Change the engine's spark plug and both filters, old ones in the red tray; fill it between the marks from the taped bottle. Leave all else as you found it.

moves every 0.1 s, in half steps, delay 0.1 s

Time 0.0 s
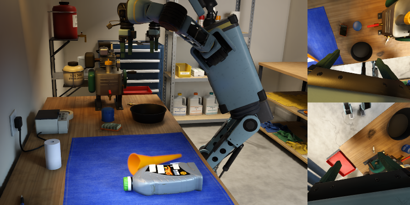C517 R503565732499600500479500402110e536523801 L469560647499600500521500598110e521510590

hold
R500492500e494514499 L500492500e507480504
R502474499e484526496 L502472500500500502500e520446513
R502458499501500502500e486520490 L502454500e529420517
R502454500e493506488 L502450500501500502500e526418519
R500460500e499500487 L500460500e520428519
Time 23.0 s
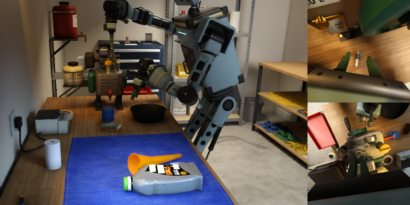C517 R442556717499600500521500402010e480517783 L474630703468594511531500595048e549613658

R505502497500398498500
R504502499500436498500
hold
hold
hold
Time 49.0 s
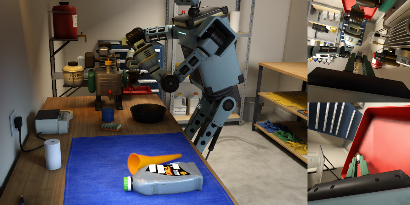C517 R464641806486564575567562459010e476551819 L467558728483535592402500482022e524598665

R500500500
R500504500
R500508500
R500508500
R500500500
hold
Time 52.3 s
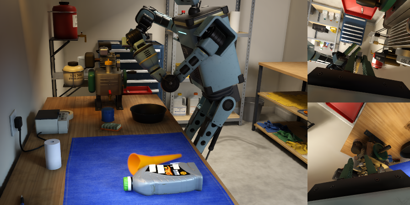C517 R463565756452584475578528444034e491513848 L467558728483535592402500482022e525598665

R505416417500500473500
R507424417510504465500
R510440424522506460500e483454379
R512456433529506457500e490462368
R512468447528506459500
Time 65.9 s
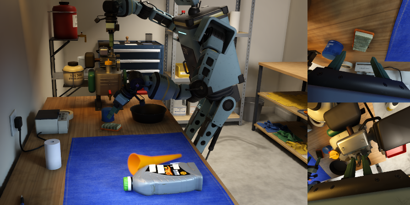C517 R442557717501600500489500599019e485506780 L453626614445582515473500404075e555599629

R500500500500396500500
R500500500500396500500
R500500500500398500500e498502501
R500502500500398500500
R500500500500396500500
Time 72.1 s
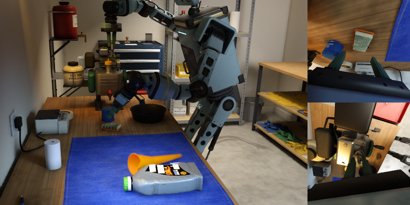C517 R442557717501600500573500569019e488502779 L453626614445582515473500404075e555599629

R500500500500396500500
R500500500500396500500
R500500500500398500500
R500500500500398500500
R500500500500396500500
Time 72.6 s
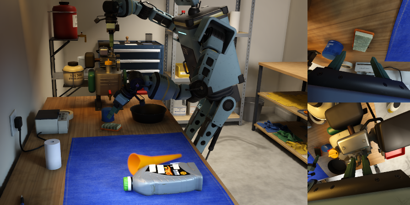C517 R442557717501600500484500599019e485506780 L453626614445582515473500404075e555599629

R500502500500396500500
R500500500500398500500e497504503
R500500500500398500500
R500500500500396500500e498502500
R500500500500396500500
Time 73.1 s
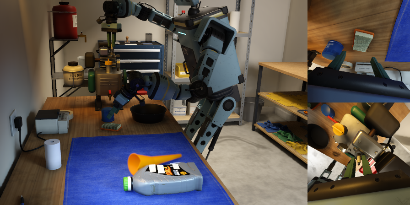C517 R442557717500600501409500542019e484508781 L453626614445582515473500404075e555599629

R500500500500398500500
R500502500500396498500
R500500500500396498500
R500500500500396500500
R500500500500396500500
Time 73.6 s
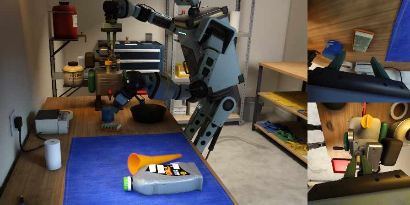C517 R442557717500600501415501448019e483511782 L453626614445582515473500404075e555599629

R500500500500398500500
R500502500500398500500e498502501
R500502500500428498500
R500500500500470500500
hold
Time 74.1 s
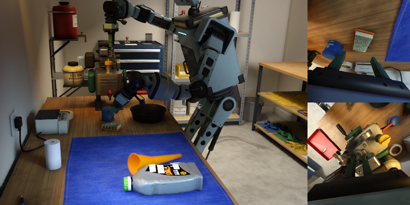C517 R442557717500600500479500402019e482512782 L453626614445582515473500404075e555599629

R500500500500500500481
hold
hold
hold
R500500498500502500500
R500500498500532500500
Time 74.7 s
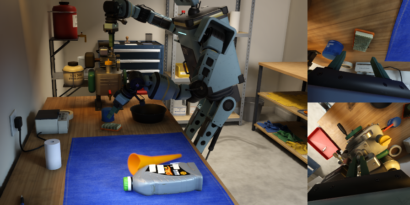C517 R442557717500600501479500402010e482512782 L453626614445582515473500404075e555599629

R500500498500572500500
R501500496500596500500
R499500496500604500500
R499500496500604500500
R499500496500604502500
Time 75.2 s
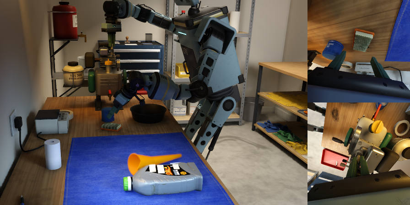C517 R442557717500600501425501434010e482511782 L453626614445582515473500404075e555599629

R499500496500604502500e506488499
R499500496500604502500
R499500496500604502500
R497500495500604502500
R497500495500606502500e508484494
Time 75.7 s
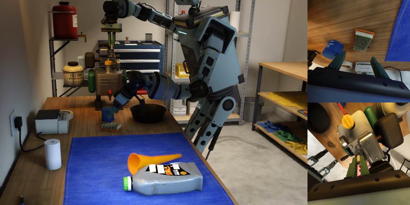C517 R443557717501600501403500525010e484509782 L453626614445582515473500404075e555599630

R497500495500606502500
R497498495500604502500
R497498495500604502500
R497498497500604502500
R497498497500604502500
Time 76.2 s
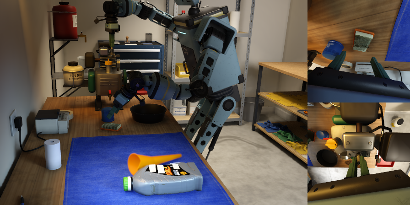C517 R443558717501600500467500594010e485506781 L453626614445582515473500404075e555599629

R497498497500604502500
R497498497500606502500e511482488
R497498497501606502500
R497498497501604502500
R497498497500604502500
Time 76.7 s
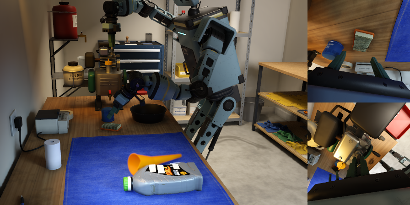C517 R443558717501600500560500580010e487502779 L454627614446582515473500404075e555600629

R497498497500606502500
R496498499500604502500
R496498499500602502500
R496498499500574502500
R496498499500532502500
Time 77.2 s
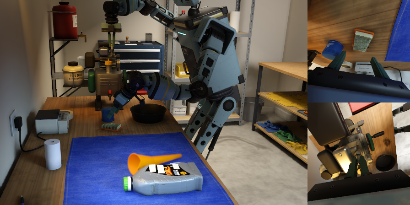C517 R443558717501600500600499496010e490499778 L453626614445582515473500404075e555600629

R496496499500508502500
hold
R496496499500500502510
R496496499500500502509
R500500498500498500500
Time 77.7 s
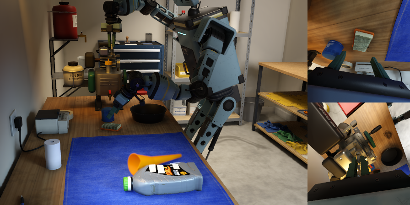C517 R442558717500600500598500481018e490499777 L453626614445582515473500404075e555600629

R500502500500468500500
R500500500500426500500
R500500500500402500500
R500502500500398500500e493506503
R500502500500396500500
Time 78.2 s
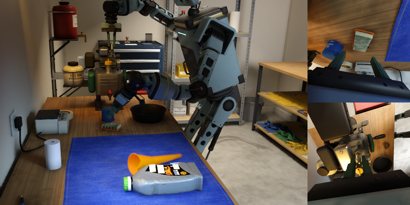C517 R442557717500600500596500526019e489501778 L453626614445582515473500404075e555600629

R500500500500398500500
R502504500502396500500
R500498500500398500500
R500500500500398500500
R500502500500396500500
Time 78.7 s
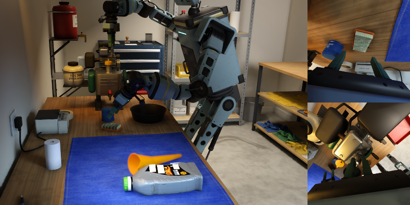C517 R443557717501600500532500595019e487503780 L453626614445582515473500404075e555599629

R500500500500396500500
R500500500500398500500
R500500500500398500500
R500500500500396500500
R500500500500396500500
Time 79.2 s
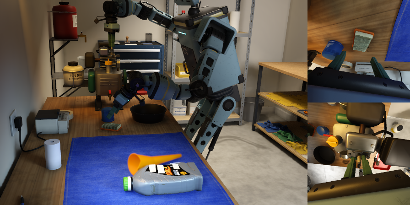C517 R442558717500600500440500580019e485507781 L453626614445582515473500404075e555599629

R500500500500396500500e498504501
R500502500500398498500
R500500500500396500500
R500502500500396500500
R500500500500396500500
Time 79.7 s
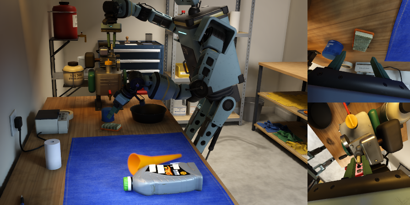C517 R442558717500600501400500494019e483509782 L453627614445582515473500404075e555599629

R500500500500398500500
R500500500500398500500
R500500500500396500500
R500500500500398500500
R500500500500428500500
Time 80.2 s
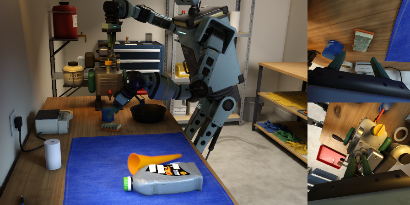C517 R442558717499600500449500414019e482512782 L453626614445582515473500404075e555599629

R500500500500470498500
hold
R500500500500500500481
hold
R500500500
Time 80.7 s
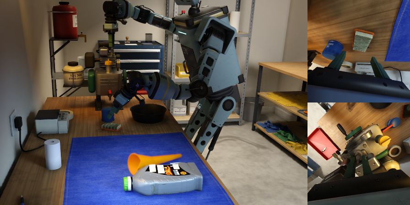C517 R442557717500600500479500402015e482513782 L453626614445582515473500404075e555599629

hold
hold
R500500498500532500500e503490497
R500500498500574502500
R501500496500598502500
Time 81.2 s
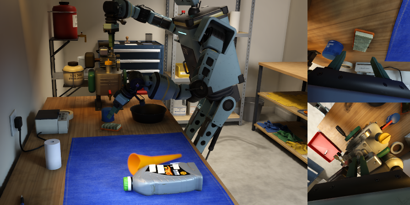C517 R442558717500600500463500407010e482513782 L453627614446582515473500404075e555599629

R499500496500602500500
R499500496500604500500
R499500496500604502500
R499500496500606502500
R499500496500604500500e507488496
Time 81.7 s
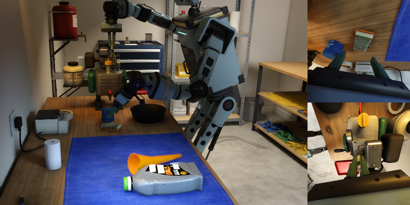C517 R443558717500600501403500477010e483511782 L453626614445582515473500404075e555599629

R499500496500604500500
R499500496500604502500
R497500495500606502500
R497500495500606500500
R497500495500606502500e510484492 Le500500498
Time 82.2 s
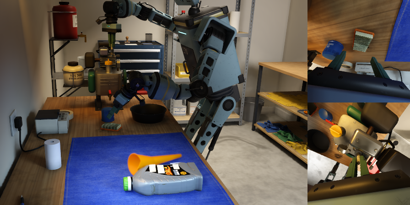C517 R443558717501600500427500568010e484508782 L453626614445582515473500404075e555599629

R497500495500604502500
R497498497500604502500
R497498497500606502500
R497498497500606502500
R497498497500604502500
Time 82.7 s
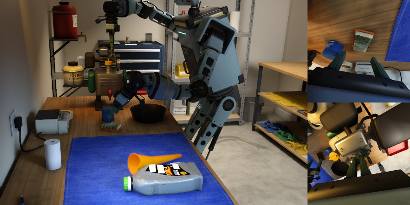C517 R443558717501600500516500599010e486504781 L453626614445582515473500404075e555599629

R497498497500604502500
R497498497500606500500
R497498497500606500500e513484487
R497498497500604502500
R497498497500604502500
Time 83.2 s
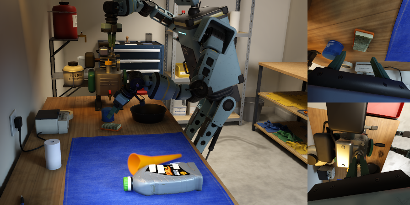C517 R443558717501600500590500543010e488501779 L453626614445582515473500404075e555599629

R496498499500606500500
R496498499500576500500
R496498499500534502500
hold
hold
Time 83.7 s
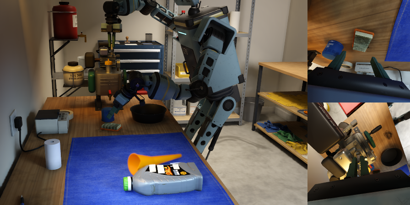C517 R443558717500600500598500482010e490499777 L453626614445582515473500404075e555599629

R498498501500502500516
hold
hold
hold
R500496500
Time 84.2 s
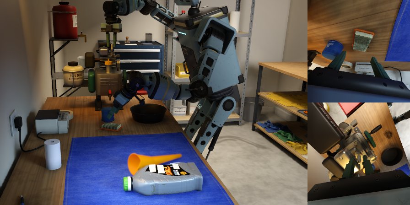C517 R442558717500600500598500481026e490499777 L453626614445582515473500404075e555599629

R500484500
R499468504500498500500
R492450515500494500500
R482440535500488500500
R468448566500478500500
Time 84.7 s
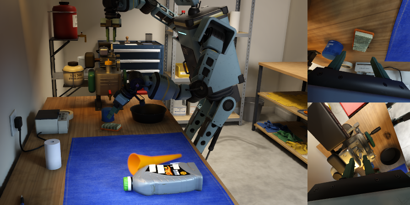C517 R441549719500600500599500484026e491497777 L453626614445582515473500404075e555599629

R458468591500468500500e480496567
R451498602500464500500e476504576
R455524594500468500540
R465536570500476500540
R480532542502484500540
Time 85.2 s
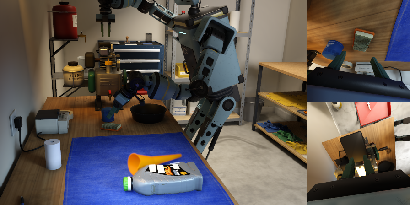C517 R430547743500600499599500512034e487496794 L453626614445582515473500404075e555599629

R492518519502492500540
R499504504500498500539
R500500500
R500500500
hold
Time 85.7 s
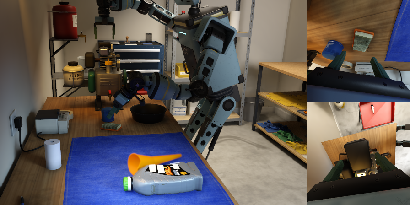C517 R428550746500600500598500518095e485498798 L453626614445582515473500404075e555599629

hold
R501518494
R502536492
R500540492
R499532494500498500500
R501526496
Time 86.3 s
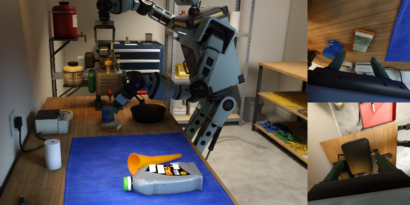C517 R428556745500600500598500518095e484500798 L453627614445582515473500404075e555599629

R500520500
R500510500
R500504500
hold
R500500500500500500474
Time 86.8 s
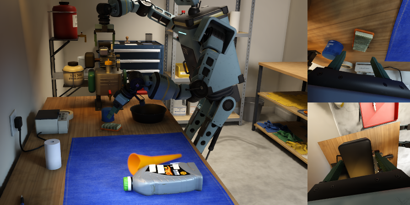C517 R428560745500600500598500519095e483502799 L453626614445582515473500404075e555599629

hold
hold
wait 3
R500494500500500500492
R500490500
R500484500
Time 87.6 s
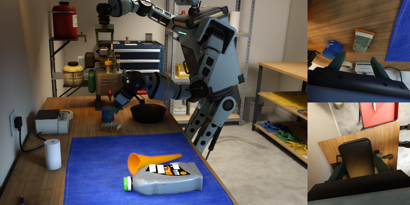C517 R428560745500600500598500519075e483502799 L453627614445582515473500404075e555599629

R500480500
R500484500
R502488500
R506474501
R516466502500498500500
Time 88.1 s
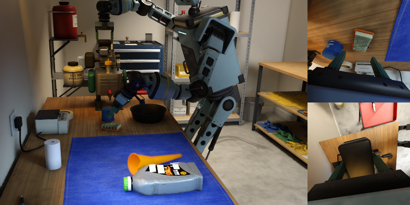C517 R428556745500600500598500519075e484500798 L453626614445582515473500404075e555599629

R550476508500490500500
R583490514500484500500e519464568
R601506518500480500500e520472581
R610522520500476498500e521478575
R611540518500472498500e520484564
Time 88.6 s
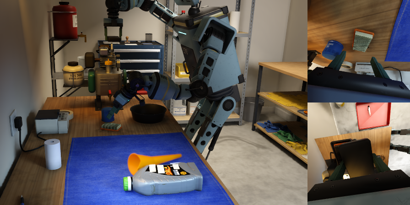C517 R444552747499600500596501529075e488493811 L453626614445582515473500404075e555599629

R607556517500472498500e514494553
R597572515500472498500e505504538
R585588514500472498500e494516523
R569598512500472498500e487522511
R555606509500472498500
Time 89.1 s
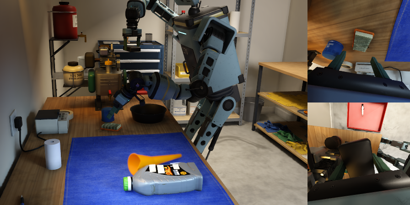C517 R471569752499600500585501553075e491492823 L453626614445582515473500404075e555599629

R544610506500474500500
R534614504500478500500
R524618504500478500500
R518620504500478500500e461572474
R510620502500480500500e460598488
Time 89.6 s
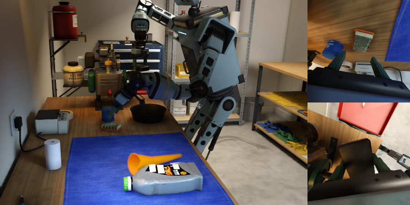C517 R482600754500600500570500572075e483503818 L453626614445582515473500404075e555599629

R502620500500482500500e462628503
R498614500500486500500e473628508
R496608501500488500500e485616505
R494586499500492502500
R498568500e499562496
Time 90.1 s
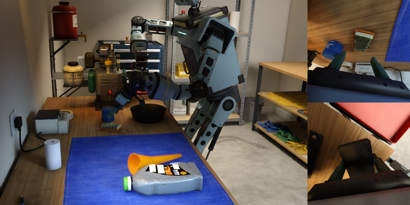C517 R483632753501600500558499582075e475534817 L453627614446582515473500404075e555599629

R500546500e501548502
R500530502e503536507
R500514502e503520507
hold
hold
